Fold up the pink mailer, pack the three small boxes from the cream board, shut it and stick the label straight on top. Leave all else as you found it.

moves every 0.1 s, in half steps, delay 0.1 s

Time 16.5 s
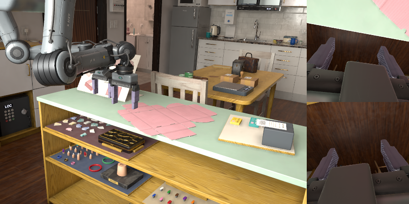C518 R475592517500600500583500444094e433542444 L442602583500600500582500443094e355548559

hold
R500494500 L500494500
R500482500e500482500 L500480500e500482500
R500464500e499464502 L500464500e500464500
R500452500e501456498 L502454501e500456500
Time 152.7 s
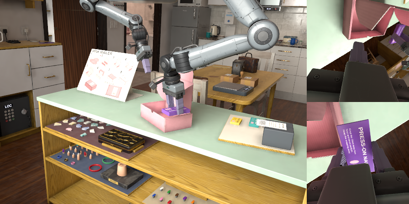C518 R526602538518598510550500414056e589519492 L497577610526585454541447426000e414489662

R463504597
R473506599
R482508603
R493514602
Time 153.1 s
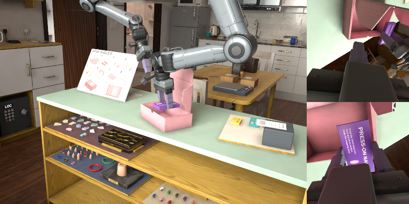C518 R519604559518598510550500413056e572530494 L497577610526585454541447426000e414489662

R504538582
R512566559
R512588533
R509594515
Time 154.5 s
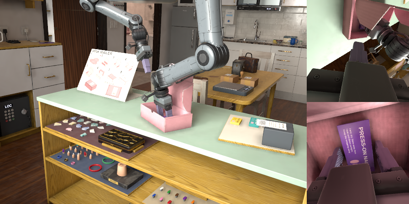C518 R521628574518598511550500413072e554536498 L497577610526585454541447426000e414489662

R497414497
R495402487
R492410473
R489434445
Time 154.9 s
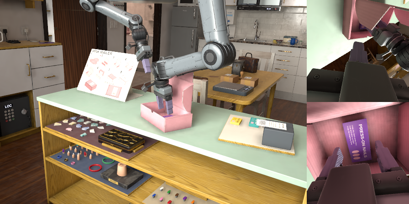C518 R520611572518598511550501413072e564534497 L497577610526585454541447426000e413489662

R494462417
R505480402
R515490400497500501500
R527496403
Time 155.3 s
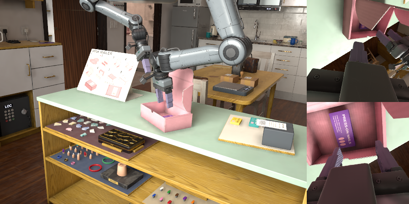C518 R520603554518598511550501413072e579527494 L497577610526585454541447426000e413489662

R534498406498498499500
R547496411500492500500e577442494
R557496422500488500500e574434484
R575498443498486499500e554434445
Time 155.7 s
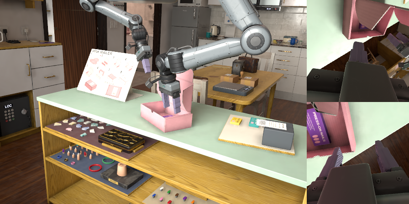C518 R529602534517598512553501415072e595514492 L497577610526585454541447426000e413488662

R585500469500486500500e534432406
R590500497500486500500e517436399
R593500520500484500500e510446421
R596500535500484500500e510458456
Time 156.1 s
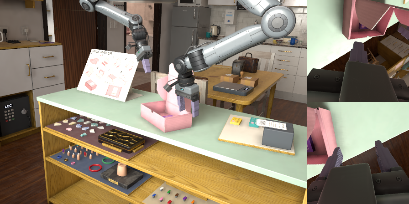C518 R548602530516598513562500422072e600501473 L497577610526585454541447426000e413489662

R595500538500486500500e513468484
R591500541500486500500e516476503
R588502542497484501500e519482512
R590502543497484501500e520484519
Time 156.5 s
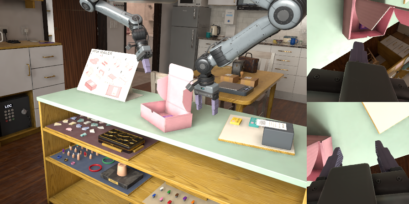C518 R568602538515598515571500429072e604495472 L497577610526585454541447426000e414488662

R591500541500486500500e519484521
R591500541500486500500e519486521
R590502543500484500500e518488525
R590502545500484500500e516490529
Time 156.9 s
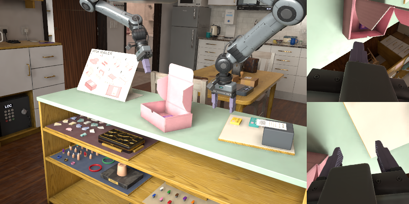C518 R589602547513598516578500438072e608492477 L497577610526585454541447426000e413489662

R590502543500486500500e515492530
R591506541500486500500
R589512542500486500500
R587524541501486498500
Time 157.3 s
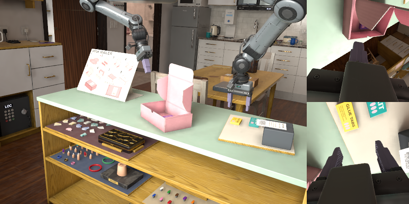C518 R609603557510598518585500447072e611491484 L497577610526585454541447426000e414489662

R583536540501484498500
R580546536500484500500
R573546533500486500500e499520569
R543528521
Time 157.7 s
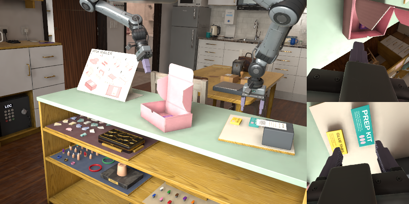C518 R627612565508598519590501457072e611496498 L497577610526585454541447426000e414488662

R515510506
hold
hold
hold
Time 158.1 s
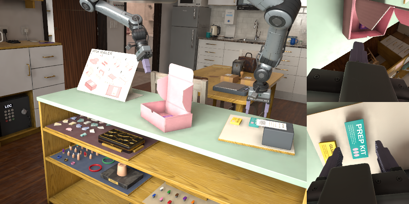C518 R630614567508598519591501459072e610496500 L497577610526585454541447426000e414488662

hold
hold
R498500499
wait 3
R503536508
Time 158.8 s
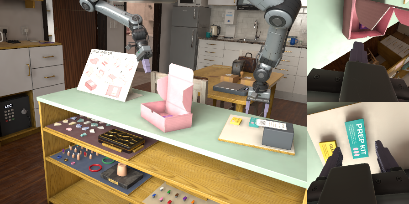C518 R630614567508598519591500459072e610496499 L497577610526585454541447426000e414488662

R504566515
R499558513500500500500
R500532504
R503514497
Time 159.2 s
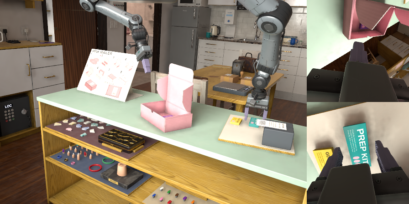C518 R631625569508598519591500459072e606503507 L497577610526585454541447426000e414488662

hold
hold
R500498500500500500461
hold
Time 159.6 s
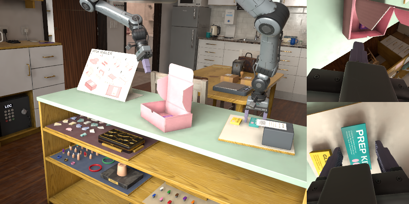C518 R631626569508598519591500459072e606503508 L497577610526585454541447426000e414488662

hold
hold
hold
hold
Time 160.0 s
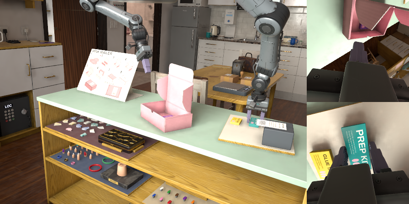C518 R631626569508598519591500459044e606503508 L497577610526585454541447426000e414488662

hold
hold
R500494500
R500458500
R500424500
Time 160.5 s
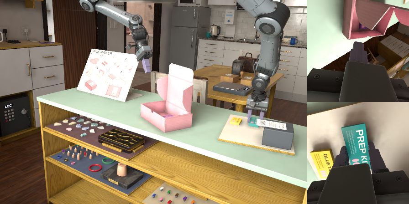C518 R631622569508598519591500459043e607501505 L497577610526585454541447426000e414488662

R503442499
R500480500
hold
hold
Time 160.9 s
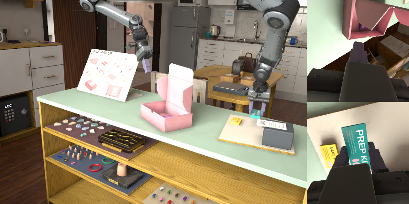C518 R631615569508598519591500459043e610497501 L497577610526585454541447426000e414488662

R471474486500508500500e508482471
R440450472500514500500e512470442
R425448461500514500500e507472433
R421456460500514500500
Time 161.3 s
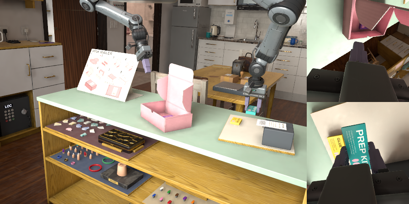C518 R620606564510598518588500452043e611493491 L497577610526585454541447426000e414489662

R417468460499516502500
R415480459499516502500
R411490458500514500500
R410496457500514500500e489502469
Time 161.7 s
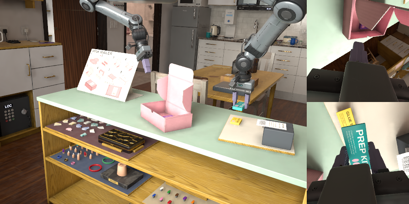C518 R602601555512598517581500442043e609491481 L497577610526585454541447426000e413489662

R411500458500516500500
R413500460500516500500
R411502458499514502500
R412502456499514502500
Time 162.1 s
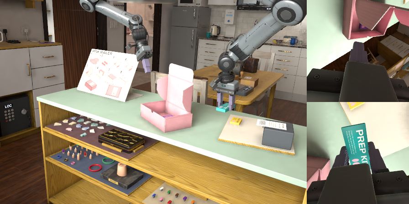C518 R582601546514598515574500433043e606494475 L497577610526585454541447426000e413489662

R411502458500516500500e482516481
R411502458500514500500e482516486
R411502458500514500500e481518488
R411500458500514500500e482522492
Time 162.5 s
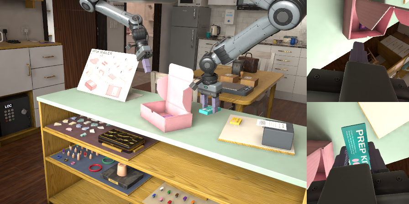C518 R563602536515598513566500425043e602498472 L497577610526585454541447426000e414489662

R410500461502516501500e486526507
R410502466502516501500e490534533
R410502477500514500500
R409500494501514498500
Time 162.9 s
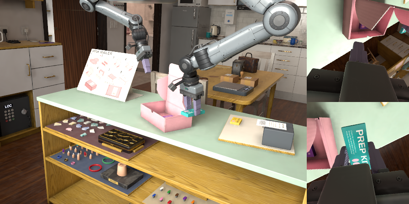C518 R542602529516598512557500418043e599505478 L497577610526585454541447426000e414489662

R416502523501514498500
R426502551498512499500
R436502568
R449504578500502500500
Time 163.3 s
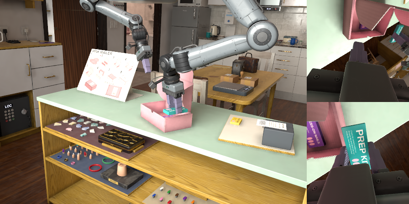C518 R525602538518598510550499414043e589520491 L497577610526585454541447426000e414489662

R465504592
R473504597
R481506596
R488512593
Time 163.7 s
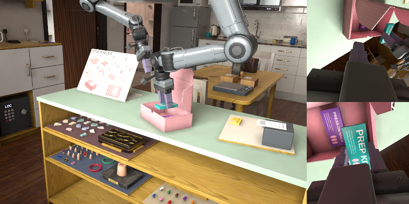C518 R519604559518598510550499413043e573530494 L497577610526585454541447426000e414489662

R502530586
R513550571
R512572542
R510584517
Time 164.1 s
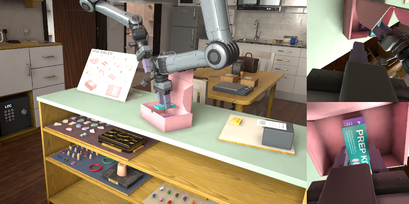C518 R520614574518598509550499413043e559535498 L497577610526585454541447426000e414489662

R505566504
R502538501502500501529
R501516498e503498503
Re507498503
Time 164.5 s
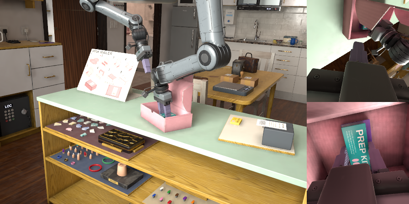C518 R521624574518598510550500413050e556536498 L497577610526585454541447426000e414489662

hold
hold
hold
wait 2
R498458499
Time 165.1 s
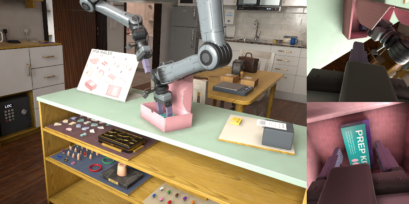C518 R521624574518598510550500413072e556536498 L497577610526585454541447426000e414489662

R493416495
R491408476
R489424454
R494452428
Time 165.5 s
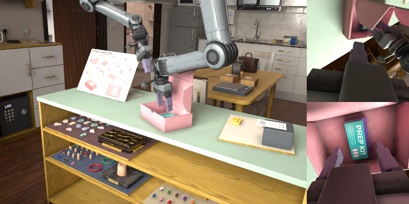C518 R519608570517598511550500413072e566533496 L497577610526585454541447426000e413489662

R502476409
R512490401
R522494403
R532496405
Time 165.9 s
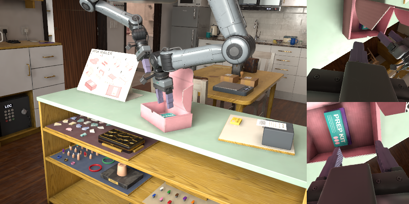C518 R520603551518598511550500413072e581525493 L497577610526585454541447426000e413489662

R543496410500498500500
R556498420500492500500
R568498433498488499500
R578498466498486499500e539436423
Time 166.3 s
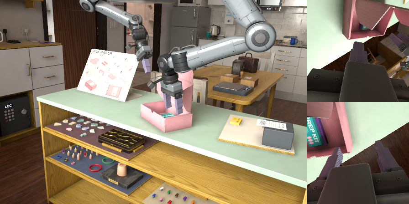C518 R531602532517598512553501415072e596512489 L497577610526585454541447426000e413489662

R587500500500484500500e518440401
R591500526500482500500e503452412
R591502541500482500500e501468446
R589502551500484500500e507480483
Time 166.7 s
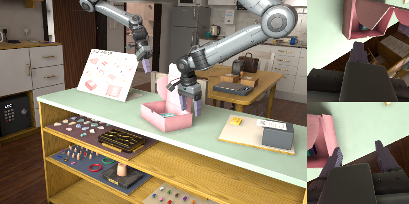C518 R550602533516598513564500423072e599502472 L497577610526585454541447426000e413489662

R586500554500484500500
R584500553500484500500
R582502553497484501500
R584502553498484499500
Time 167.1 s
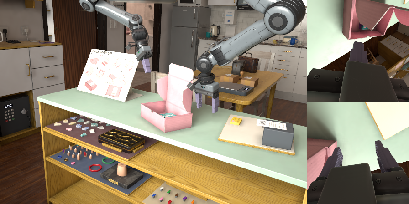C518 R569602545514598515572500431072e602500475 L497577610526585454541447426000e414489662

R583502555500484500500e522490535
R583508555500484500500e522492540
R584514553500484500500e516498539
R578524551500484500500e511504541
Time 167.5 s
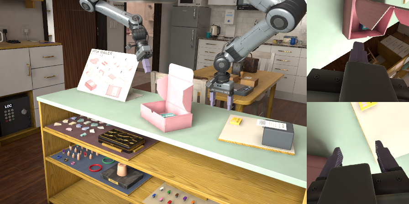C518 R588604557512598517580500440072e606499483 L497577610526585454541447426000e414489662

R576536550500484500500e508508547
R573548549500484500500
R564550543500486500500
R539530525501490498500
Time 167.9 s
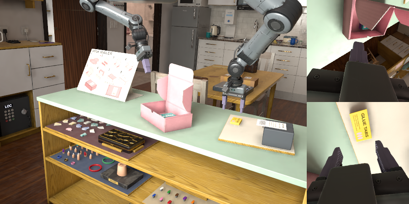C518 R605612568510598518587500451072e606502494 L497577610526585454541447426000e414489662

R514508508
hold
hold
R504534506
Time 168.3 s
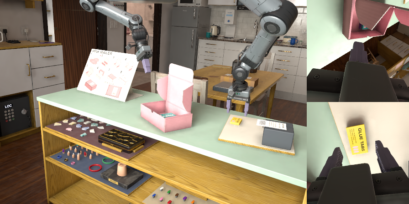C518 R608615570510598518588500453072e606502495 L497577610526585454541447426000e414489662

R508564512
R502556510
R503530503
R503512497
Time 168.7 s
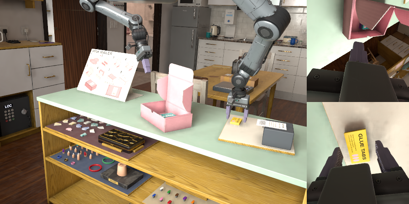C518 R609625572510598518588500453072e603508501 L497577610526585454541447426000e413489662

R501504498
hold
R500500500500500500461
hold
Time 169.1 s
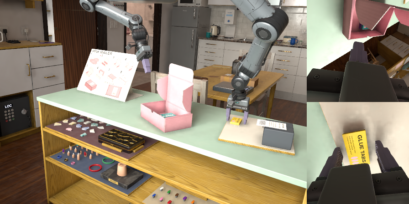C518 R609626572510598518588500453072e602508501 L497577610526585454541447426000e414489662

hold
hold
hold
hold
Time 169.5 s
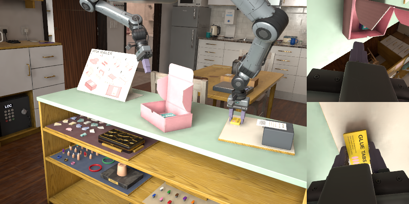C518 R609626572510598518588500453044e602508501 L497577610526585454541447426000e414489662

R500492500
R500456500e518476484
R500424500e527462472
R503444499
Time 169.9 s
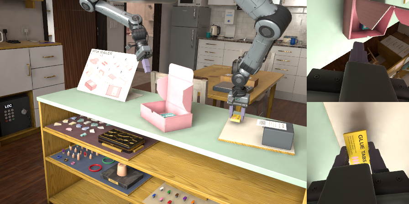C518 R609617572510598518588499453043e606503498 L497577610526585454541447426000e413488662

R500482500
hold
hold
hold
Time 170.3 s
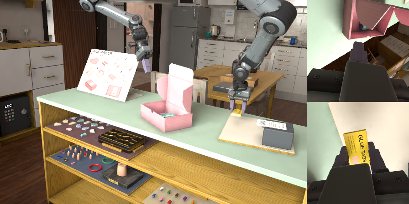C518 R609615572510598518588500453043e606502497 L497577610526585454541447426000e413489662

hold
R470474483500506500500
R444448463500514500500
R432448451499518502500
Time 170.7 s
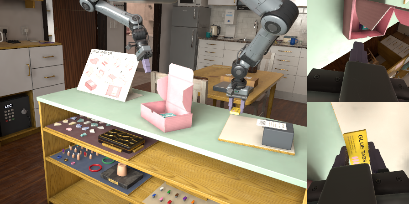C518 R603609568511598518586500449043e607500491 L497577610526585454541447426000e413488662

R427456451499518502500e499484452
R424468450500516500500e496488459
R421480446500516500500
R417490445500518500500
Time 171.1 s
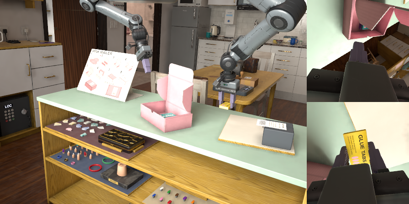C518 R587602557513598516578500438043e605498481 L497577610526585454541447426000e414489662

R416496447500518500500
R418500447500516500500
R419502446500516500500e483506473
R420502444499516502500e484506476
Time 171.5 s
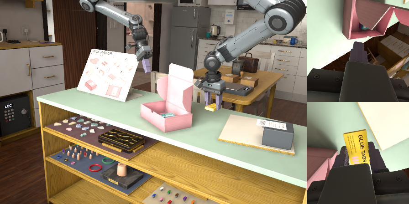C518 R568601545515598514570500428043e601500474 L497577610526585454541447426000e414488662

R421502446500516500500e483508478
R418502447500516500500e486510487
R415502449500518500500e492514508
R414502457502518501500e500526541
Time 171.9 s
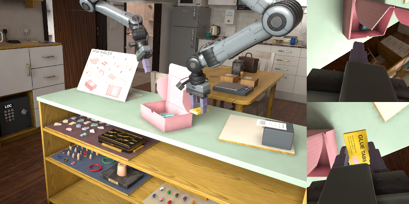C518 R550602533516598512560500420043e598503472 L497577610526585454541447426000e414488662

R413500469502516501500e501542579 L504494500
R415502496500514500500e487556597 L525468502
R420502524498512499500 L551440502
R431502555498508499500 L564428499
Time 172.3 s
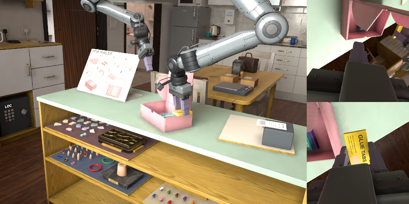C518 R531602532517598511551500414043e595514490 L503570610526585454541447426000e417489663

R441504572 L566430489
R455504585 L569442477500498500500
R467502592502500501500 L573454466
R477504595 L576470450
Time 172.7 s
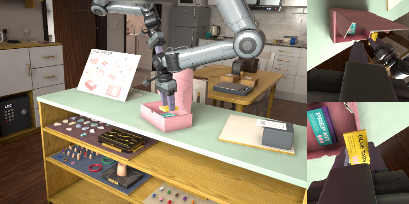C518 R521603550518598510550500413043e580526492 L518557606527585454542447426000e432496666

R485508596 L574484440
R497518592 L571492435e607530494
R507532586 L564494438e602514496
R512556559 L540496463e563506496
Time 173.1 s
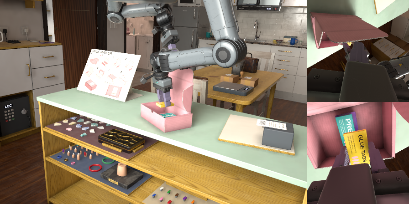C518 R520607570518598510550500413043e565533496 L534554592527585454542447426000e455503664

R510576528
R503564508
R501538503503500499529
R504516502
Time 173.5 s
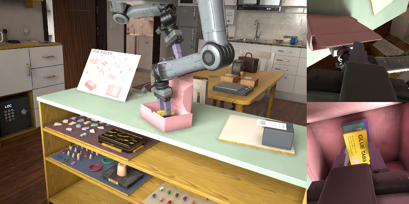C518 R521620574518598510550500413043e558535498 L535554590527585454542447426000e457504664

hold
hold
hold
hold
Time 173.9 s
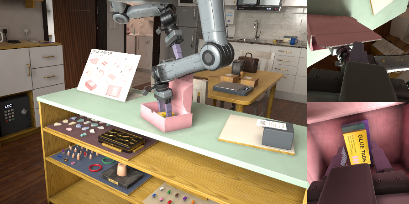C518 R521621574518598511550500413070e558536498 L535554591527585454542447426000e457504664

hold
hold
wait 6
R498472499
R495442496500500500460
